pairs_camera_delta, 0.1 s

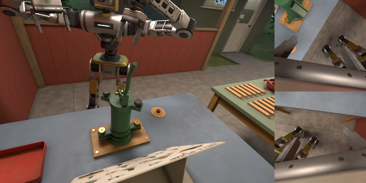R -385 -289 633, 15 93 33, -74 32 -59, 110. L -51 -249 637, -37 87 32, -66 -49 57, 110. Base. Camera 570, 11 -80 -58

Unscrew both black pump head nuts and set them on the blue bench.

R: position x=+0 y=+1 z=-1 rotation rx=+0.1 ry=+0.0 rz=+0.0 | L: position x=+0 y=+1 z=-1 rotation rx=+0.1 ry=+0.0 rz=+0.0 | base forward=+55 left=+0 turn_left=+0.0
